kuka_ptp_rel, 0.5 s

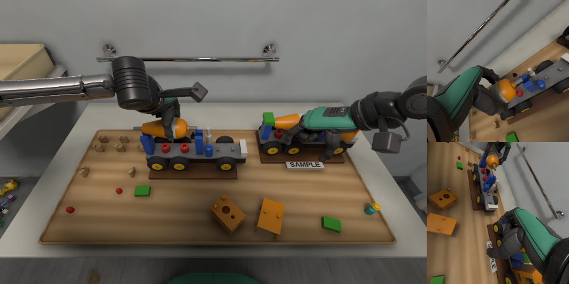R joints 117 83 -119 126 94 -46 -13, 421 -224 921, 0 -1 -100, 62 78 -1, 47, tips 15 5 124, 15 89 125, 7 44 74, -10 40 66, -22 40 59. L joints 98 49 -98 120 51 -73 77, 497 111 924, -1 1 -100, -100 2 1, 50, tips 16 -12 125, 24 -77 126, 6 -77 126, -10 -43 56, -22 -42 51. Torso joints 243. Base. Head 0 43. Camera 136 0 1290, 64 0 -77, 0 -100 0

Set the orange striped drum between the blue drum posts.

R: PTP_REL {A1 -0.04, A2 0.06, A3 -0.02, A4 -0.11, A5 0.14, A6 0.04, A7 -0.23}
R: GRIP(46.7)
L: PTP_REL {A1 -1.80, A2 -1.92, A3 -0.60, A4 -1.40, A5 -2.14, A6 0.47, A7 1.38}
L: GRIP(34.3)
L: SET_thumb({thumb_x 0.2, thumb_y -3.6, thumb_z -1.5})
L: SET_index({index_x -0.4, index_y 2.2, index_z -0.6})
L: SET_middle({middle_x 0.2, middle_y 2.3, middle_z -0.6})
L: SET_little({little_x -0.4, little_y 0.0, little_z -1.2})
